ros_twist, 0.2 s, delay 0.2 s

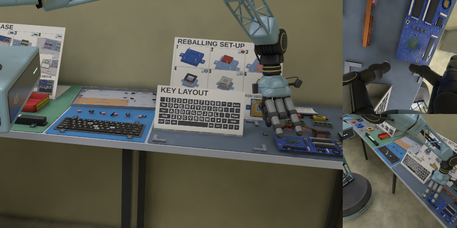R 880 337 43, 12 -16 -98, -4 -99 16, 44, tips 0 -35 159, 30 125 157, 0 32 161, -30 125 157. Camera 330 -729 501, 18 92 -35, 98 -17 6

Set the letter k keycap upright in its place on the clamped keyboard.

twist: {linear: {x: -0.010, y: 0.041, z: -0.009}, angular: {x: 0.28, y: 0.23, z: -0.60}}
gripper: {position: 0.029}
thumb: {thumb_x: 0.000, thumb_y: 0.024, thumb_z: -0.001}
index: {index_x: 0.000, index_y: 0.000, index_z: 0.000}
middle: {middle_x: 0.000, middle_y: -0.009, middle_z: 0.002}
ring: {ring_x: 0.000, ring_y: 0.000, ring_z: 0.000}
